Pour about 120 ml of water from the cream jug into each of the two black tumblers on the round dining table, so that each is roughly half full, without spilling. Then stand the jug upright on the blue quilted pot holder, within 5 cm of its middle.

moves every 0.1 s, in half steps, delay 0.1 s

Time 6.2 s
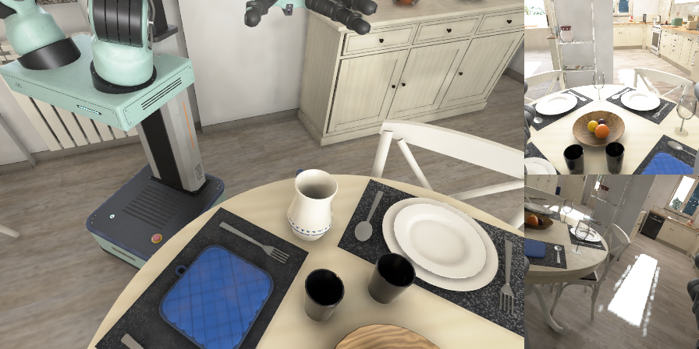C546 R317565380562507422426471439152t500408677i515590678m485590678e265477463 L521538377516507402402494483152t500592677i515409678m485409678e454464447

hold
L501506498502500501500t500496500i500504500m500504500
L502518497504498500500t500495500i500505500m500505500
L504538493512496500500t500495500i500505500m500505500
L504562489521496501500t500496500i500504500m500504500
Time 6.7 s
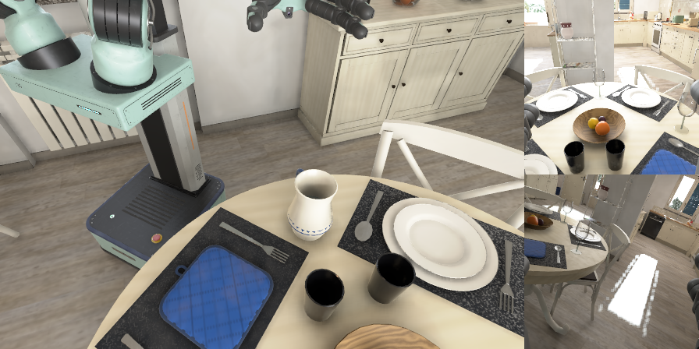C546 R317565380562507422426471439152t500408677i515590678m485590678e265477463 L521541377517509402402495482151t500588677i515414678m485414678e454464445

L507584485527494502500t500497501i500502501m500502501
L510600480530492504500t500489503i500509502m500509502
L511608478534490506500t500499500i500501500m500501500e515526390
L512610479535490504500t500496501i500503501m500503501
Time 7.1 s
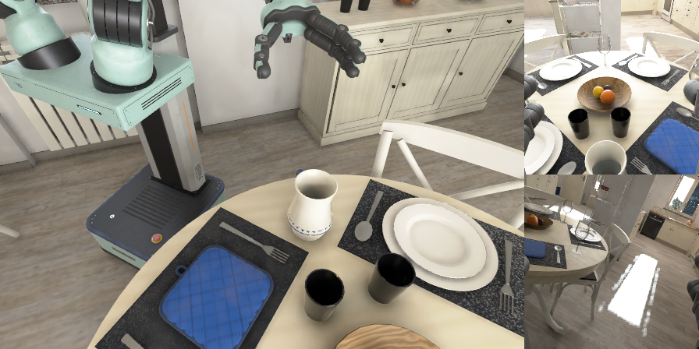C546 R317565380562507422426471439152t500408677i515590678m485590678e265477463 L523559373521529406403496477137t500580679i515420680m485420680e457467427

L513608482535490504500t500490502i500508502m500508502
L511608481535490507500t500503499i500498499m500498499
L510602480534490506500
L508590484529490506500t500509497
